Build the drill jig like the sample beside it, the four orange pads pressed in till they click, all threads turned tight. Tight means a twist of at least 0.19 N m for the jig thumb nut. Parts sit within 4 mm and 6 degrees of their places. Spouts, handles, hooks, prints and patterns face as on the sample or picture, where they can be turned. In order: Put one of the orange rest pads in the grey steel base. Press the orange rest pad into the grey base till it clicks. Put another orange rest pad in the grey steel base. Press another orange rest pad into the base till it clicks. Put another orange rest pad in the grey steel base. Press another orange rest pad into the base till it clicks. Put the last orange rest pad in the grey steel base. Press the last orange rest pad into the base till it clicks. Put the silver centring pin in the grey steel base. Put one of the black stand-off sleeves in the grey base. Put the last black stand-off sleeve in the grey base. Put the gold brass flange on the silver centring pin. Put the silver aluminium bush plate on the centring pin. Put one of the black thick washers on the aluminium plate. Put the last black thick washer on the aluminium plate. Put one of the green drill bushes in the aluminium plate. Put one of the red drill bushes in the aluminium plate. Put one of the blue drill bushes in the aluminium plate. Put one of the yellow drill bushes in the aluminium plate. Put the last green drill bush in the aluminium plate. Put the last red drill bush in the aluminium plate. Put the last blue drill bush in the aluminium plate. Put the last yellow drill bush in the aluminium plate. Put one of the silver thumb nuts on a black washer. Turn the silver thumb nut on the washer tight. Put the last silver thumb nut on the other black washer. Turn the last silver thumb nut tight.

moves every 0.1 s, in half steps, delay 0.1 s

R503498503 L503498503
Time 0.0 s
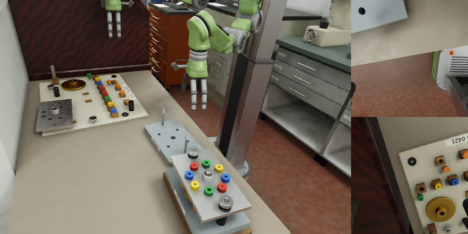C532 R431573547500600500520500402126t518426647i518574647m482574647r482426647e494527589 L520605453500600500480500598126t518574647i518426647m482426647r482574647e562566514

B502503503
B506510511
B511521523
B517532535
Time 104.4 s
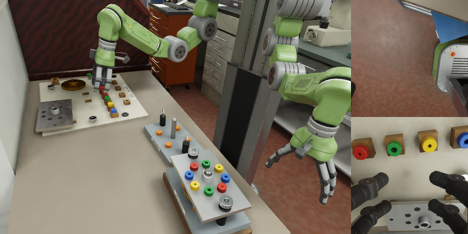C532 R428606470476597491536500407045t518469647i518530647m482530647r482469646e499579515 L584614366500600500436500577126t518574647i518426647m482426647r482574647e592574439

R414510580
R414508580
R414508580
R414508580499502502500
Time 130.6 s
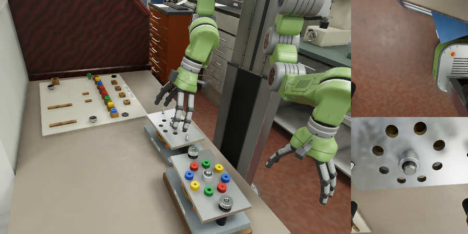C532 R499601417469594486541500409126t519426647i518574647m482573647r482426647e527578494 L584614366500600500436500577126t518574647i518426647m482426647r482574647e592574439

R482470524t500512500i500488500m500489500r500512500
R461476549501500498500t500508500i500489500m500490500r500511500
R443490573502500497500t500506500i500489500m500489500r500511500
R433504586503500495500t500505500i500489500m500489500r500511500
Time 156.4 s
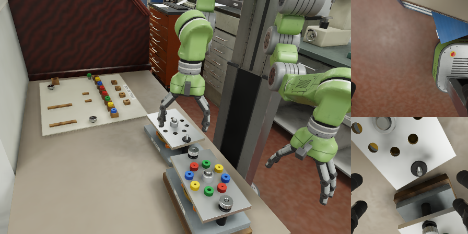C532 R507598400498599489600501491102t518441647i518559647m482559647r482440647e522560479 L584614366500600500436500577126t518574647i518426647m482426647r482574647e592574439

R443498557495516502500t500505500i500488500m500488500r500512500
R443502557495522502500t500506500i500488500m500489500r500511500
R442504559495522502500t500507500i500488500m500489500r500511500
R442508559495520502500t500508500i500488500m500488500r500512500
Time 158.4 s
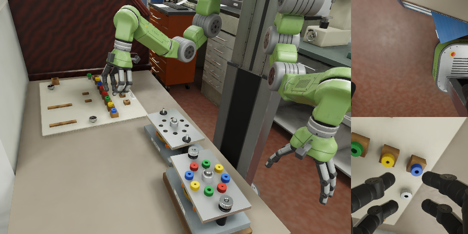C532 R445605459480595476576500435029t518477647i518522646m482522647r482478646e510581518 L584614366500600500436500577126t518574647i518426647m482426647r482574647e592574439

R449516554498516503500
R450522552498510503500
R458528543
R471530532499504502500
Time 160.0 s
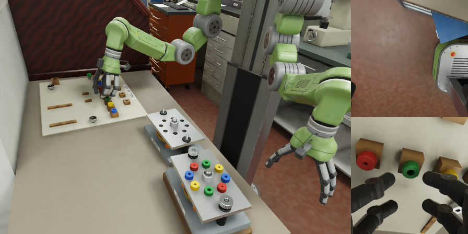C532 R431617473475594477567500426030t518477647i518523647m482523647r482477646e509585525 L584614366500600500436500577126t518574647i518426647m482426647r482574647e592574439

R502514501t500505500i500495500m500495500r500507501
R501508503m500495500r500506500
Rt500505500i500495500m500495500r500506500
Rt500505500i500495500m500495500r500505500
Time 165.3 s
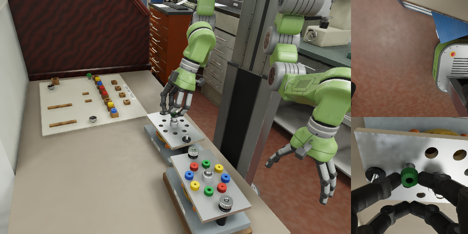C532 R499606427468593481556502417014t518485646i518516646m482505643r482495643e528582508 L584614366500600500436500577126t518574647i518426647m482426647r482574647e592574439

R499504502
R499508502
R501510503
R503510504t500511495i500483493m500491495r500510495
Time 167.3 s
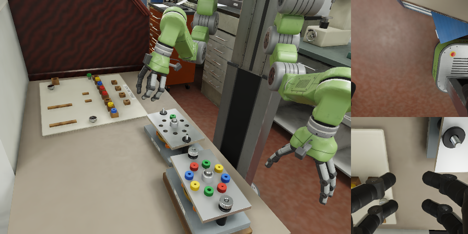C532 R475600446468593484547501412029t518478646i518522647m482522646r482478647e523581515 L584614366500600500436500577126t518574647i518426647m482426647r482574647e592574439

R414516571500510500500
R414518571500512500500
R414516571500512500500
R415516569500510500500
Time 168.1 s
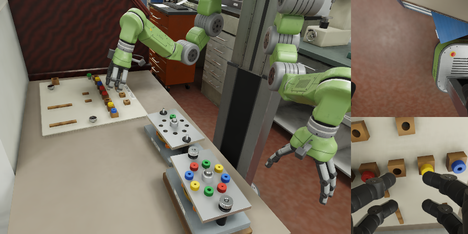C532 R440608474468594488533500406029t518478646i518523647m482523646r482478647e514585523 L584614366500600500436500577126t518574647i518426647m482426647r482574647e592574439

R427522560500508500500
R443524548
R466520531
R485518514502502501500
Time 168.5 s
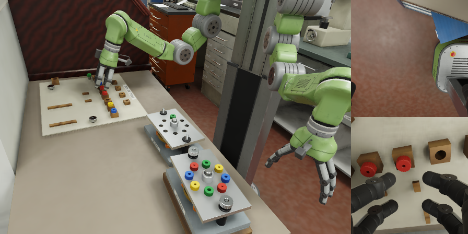C532 R427612484468594490529500404029t518478646i518523647m482523646r482478647e508586525 L584614366500600500436500577126t518574647i518426647m482426647r482574647e592574439

R497510505
Re508492502
R502500501499500502500
hold
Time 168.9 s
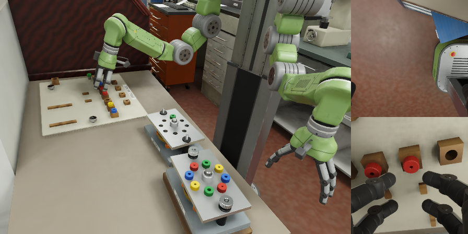C532 R425615486467594491528500404029t518478646i518523647m482523646r482478647e508586525 L584614366500600500436500577126t518574647i518426647m482426647r482574647e592574439

hold
R502510501
R502520501
R502524501
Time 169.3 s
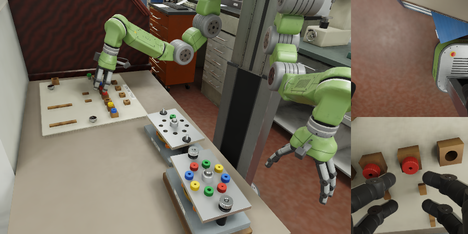C532 R425616486467594491528500404029t518478646i518523647m482523646r482478647e508586526 L584614366500600500436500577126t518574647i518426647m482426647r482574647e592574439

R501520503t500502500i500497500m500498500r500503500
R501514503t500504500i500495500m500496500r500506500
R501508503t500504500i500495500
Rt500504500i500495500m500496500r500506500
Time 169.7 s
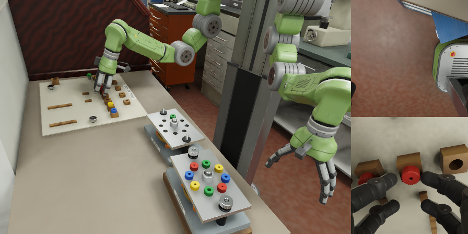C532 R425620486467594491528500404023t518480646i518520647m482520646r482481647e509587526 L584614366500600500436500577126t518574647i518426647m482426647r482574647e592574439

Rt500504500i500495500m500496500r500505500
Rt500504501i500499500m500496501
Rt500504500m500496500
Rt500505497i500490496m500493497r500508496
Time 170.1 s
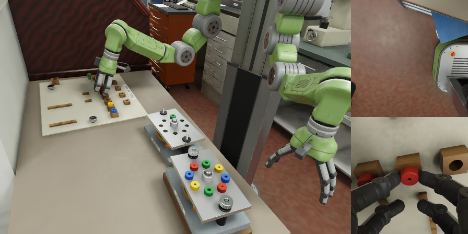C532 R425620486467594491528500404018t518484647i518518647m482516647r482486647e509588526 L584614366500600500436500577126t518574647i518426647m482426647r482574647e592574439

R501498503t500510495i500480492m500485493r500517492
R502486501t500512494i500477490m500484492r500518491
R501472503t500513494i500476489m500486493r500515492
R501466503t500515494i500475489m500487494r500513494
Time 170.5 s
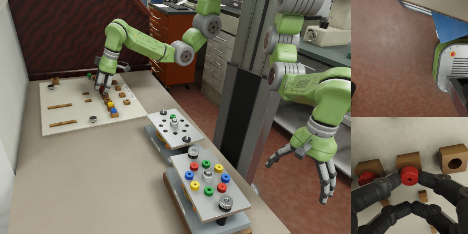C532 R425618486467594490528500404015t518485646i518516646m482508643r482496642e509587526 L584614366500600500436500577126t518574647i518426647m482426647r482574647e592574439

R501470503t500515493r500513493
R502480501
Ri500476489
hold
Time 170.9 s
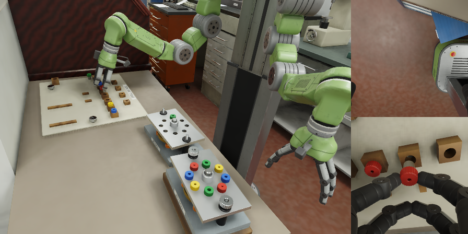C532 R425613486467594491528500404014t518485646i518515646m482507643r482496642e508586525 L584614366500600500436500577126t518574647i518426647m482426647r482574647e592574439

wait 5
R510490494
R521480482500502500500
R545474461500504500500
R566474441500508500500
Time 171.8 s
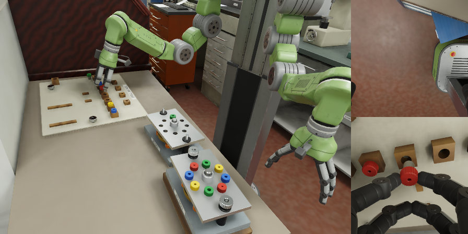C532 R427612484467594491527500404014t518485646i518515646m482507643r482496642e508585525 L584614366500600500436500577126t518574647i518426647m482426647r482574647e592574439

R580476428500514500500
R584480424500518500500
R585482422500518500500
R585482422500516500500
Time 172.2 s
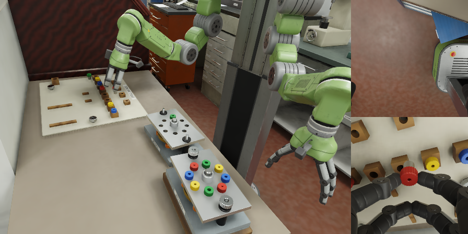C532 R442607470466594494519501402014t518485646i518515646m482507643r482496642e513584521 L584614366500600500436500577126t518574647i518426647m482426647r482574647e592574439

R585484422498514499500
R584484424498514499500
R586484425498514499500
R587482423500514500500
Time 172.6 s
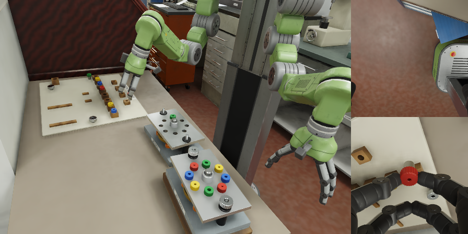C532 R459604454465594498508501400014t518485646i518515646m482507643r482496642e517582513 L584614366500600500436500577126t518574647i518426647m482426647r482574647e592574439

R586484425500516500500
R584484424498518499500
R581488426498516499500
R578492431498512499500
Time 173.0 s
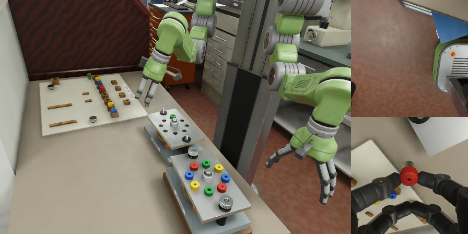C532 R475601440464593502498501400014t518485646i518515646m482507643r482496642e521576502 L584614366500600500436500577126t518574647i518426647m482426647r482574647e592574439

R562500448
R542508466498504499500
R520514486
R506516497
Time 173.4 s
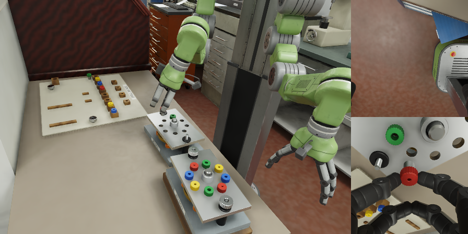C532 R490601426464593504489501401014t518485646i518515646m482507643r482496642e524573493 L584614366500600500436500577126t518574647i518426647m482426647r482574647e592574439

R501510503
R500504504
Re500468509
Re501468507
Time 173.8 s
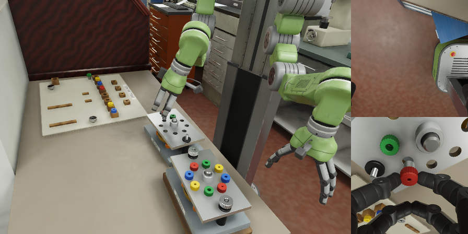C532 R491603425465594504489500401014t518485646i518515646m482507643r482496642e525574493 L584614366500600500436500577126t518574647i518426647m482426647r482574647e592574439

Re501468507
Re501468507
Re501468507
R500498504
hold
Re501468507
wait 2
R501504503
R503508504
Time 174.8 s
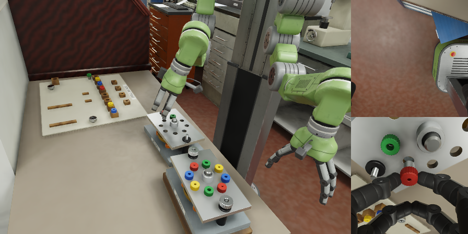C532 R491603425465594504489500401014t518485646i518515646m482507643r482496642e524575493 L584614366500600500436500577126t518574647i518426647m482426647r482574647e592574439

R503508504
R501506503
R501506503
R501506503
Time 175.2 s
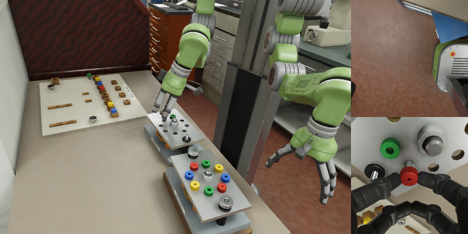C532 R491605425465594504489500401014t518485646i518515646m482507643r482496642e525576493 L584614366500600500436500577126t518574647i518426647m482426647r482574647e592574439

hold
hold
hold
R500504504
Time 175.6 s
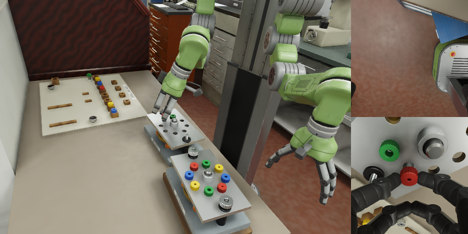C532 R491606425465594504489500401014t518485646i518515646m482507643r482496642e525576494 L584614366500600500436500577126t518574647i518426647m482426647r482574647e592574439

R500508504
R501512503
R501510503t500512495i500482493m500490495r500510495
Rt500504498i500494498m500496498r500503498e500492500
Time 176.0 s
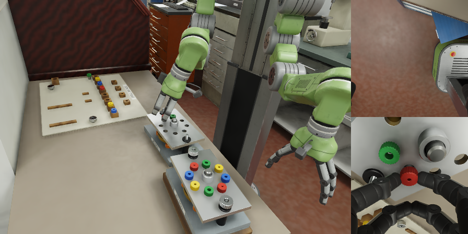C532 R491608426465594504489500401014t518485646i518515646m482507643r482496642e525577494 L584614366500600500436500577126t518574647i518426647m482426647r482574647e592574439

R501498503t500499500i500501500m500501500r500499500
R501496503t500499500i500501500m500501500r500499500
Rt500498500i500502500m500502500r500498500
Rt500498500i500502500m500502500r500498500
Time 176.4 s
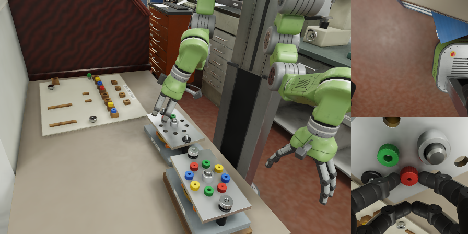C532 R491608425465594504489500401018t518483646i518517647m482509643r482495643e525577494 L584614366500600500436500577126t518574647i518426647m482426647r482574647e592574439

R498494503t500497500i500503499m500503500r500497500
R498482503500498500500m500505501r500494501
R494472506500496500500i500502500m500507502r500490503
R474472518500494500500m500507502r500489503
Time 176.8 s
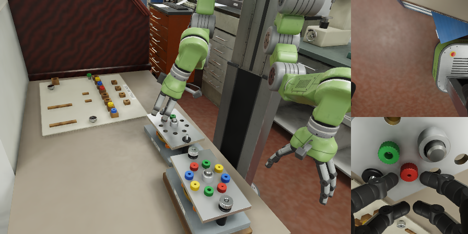C532 R490607425465594504490500401024t518480646i518520646m482512643r482492643e525576494 L584614366500600500436500577126t518574647i518426647m482426647r482574647e592574439

R451476530500492500500t500498500i500502500m500508502r500489502
R435488537501482498500i500502500r500492501
R427500539500474500500m500505501r500495501
R420512544500468500500
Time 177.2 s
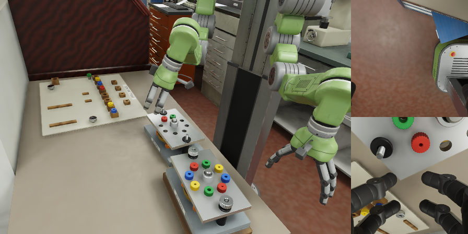C532 R482602430465594501497501400027t518478646i518522646m482520646r482480646e521576497 L584614366500600500436500577126t518574647i518426647m482426647r482574647e592574439

R410516550500466500500
R405518554500468500500t500499500
R406520553500468500500
R414520546500468500500
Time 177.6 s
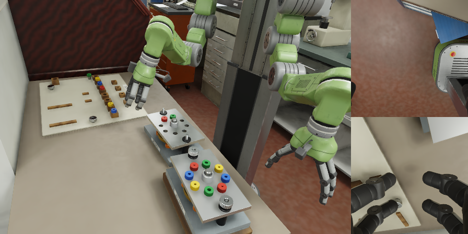C532 R464606439466594493520500402029t518478646i518523646m482523646r482478646e516581505 L584614366500600500436500577126t518574647i518426647m482426647r482574647e592574439

R426518541500470500500
R433520538499480502500
R441524536499490502500
R460524526499496502500
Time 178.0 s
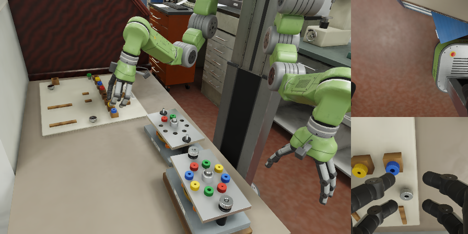C532 R448610447469594487539500408029t518477646i518523646m482523646r482477646e511584511 L584614366500600500436500577126t518574647i518426647m482426647r482574647e592574439

R480520514500498500500
R494512506500498500500
hold
hold
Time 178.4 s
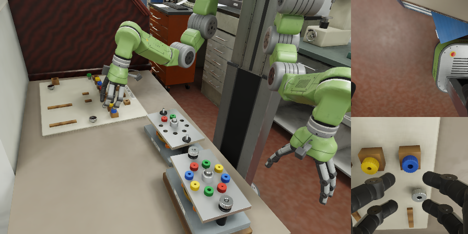C532 R442615451469594486542500409029t518477646i518523646m482523646r482477646e509585513 L584614366500600500436500577126t518574647i518426647m482426647r482574647e592574439

hold
hold
R501510503
R501520503
R501524503
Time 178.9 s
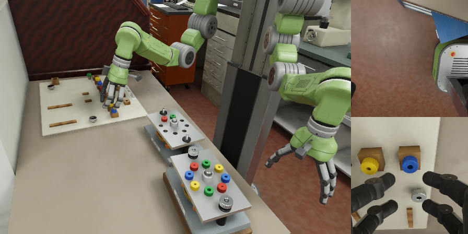C532 R442615450469594486542500409029t518477646i518523646m482523646r482477646e509585513 L584614366500600500436500577126t518574647i518426647m482426647r482574647e592574439

R501520503t500502500i500498500m500498500r500502500
R501514503t500507500i500496500m500493500r500505500
R502508501t500509500m500491500
Rt500504500i500496500m500496500r500505500
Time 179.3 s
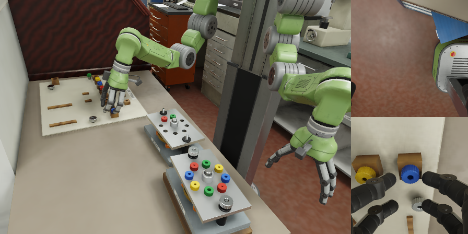C532 R442620450469594486542500409026t518479646i518521646m482521646r482479646e510587514 L584614366500600500436500577126t518574647i518426647m482426647r482574647e592574439

Rt500504500i500495500m500496500r500505500
Rt500499500r500505500
Rt500506498i500492497m500492497r500507497
Rt501512495i500484493m500484493r500515493
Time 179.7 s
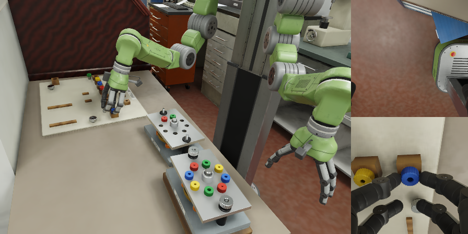C532 R442620450469594486542500409018t518484647i518518647m482516646r482484647e510587514 L584614366500600500436500577126t518574647i518426647m482426647r482574647e592574439

R501496503t501518492i500477489m500478489r500521489
R501484503i500478490m500483492r500516492
R501472503t500518493i500477490r500513494
R501468503r500513494
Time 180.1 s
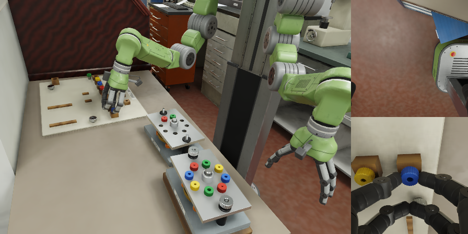C532 R442620450469594486542500409015t519485646i518516646m482505642r482494642e510587513 L584614366500600500436500577126t518574647i518426647m482426647r482574647e592574439

R501472503t499517493
R501482503
R501492503t500514493i500479491m500489495r500511495
Rt500513494i500480492m500491496r500509496
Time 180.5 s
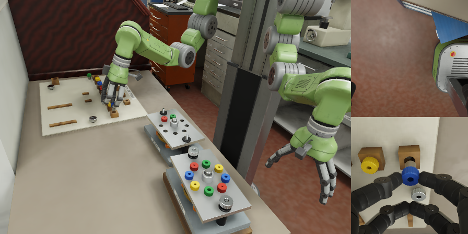C532 R442614450469594486542500409014t518486646i518517646m482505642r482494643e509585512 L584614366500600500436500577126t518574647i518426647m482426647r482574647e592574439

Ri501482492m500492496r500508496
R502498501t500512495i501482493m500492497r500508497
R508490498
R518480489i501482493
